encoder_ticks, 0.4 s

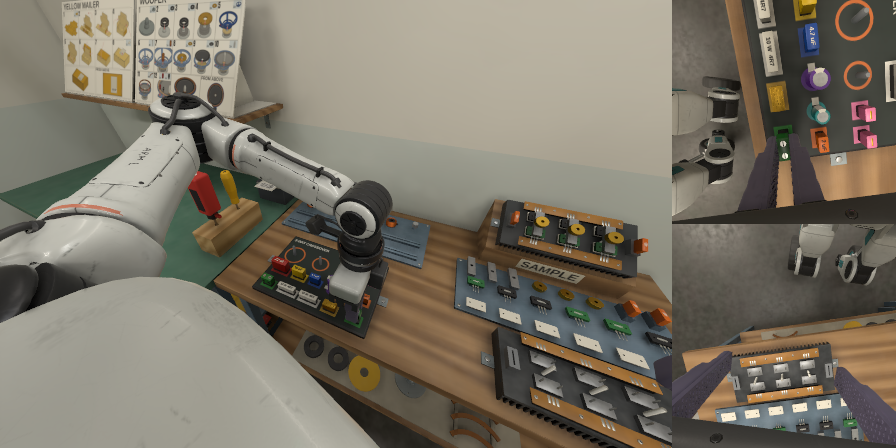R joints 125 47 -99 109 -62 98 -118, 392 -202 235, 0 0 -100, 0 100 0, 128. L joints 103 50 -109 130 91 -78 5, 338 185 39, 0 0 -100, 96 28 0, 14. Torso joints 351. Base. Head 41 40. Camera 134 56 471, 58 50 -64, 66 -75 0
3468,2585,918,3290,1338,3161,706,128,3220,2622,812,3529,3080,1159,2102,14,351,0,0,2048,2515,2502

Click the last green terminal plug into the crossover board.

3468,2585,918,3290,1338,3161,706,128,3214,2622,808,3528,3071,1163,2103,0,351,0,0,2048,2515,2502
